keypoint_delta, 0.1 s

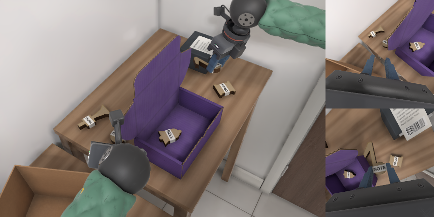R 163 624 702, -23 97 12, 76 10 65, 36. L -114 623 403, -25 72 65, 95 30 4, 30. Base. Camera 764, 1 76 65, 100 -1 0

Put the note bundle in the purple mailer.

R479505432536504540483494493 L443487537531497505530502516 B500500500
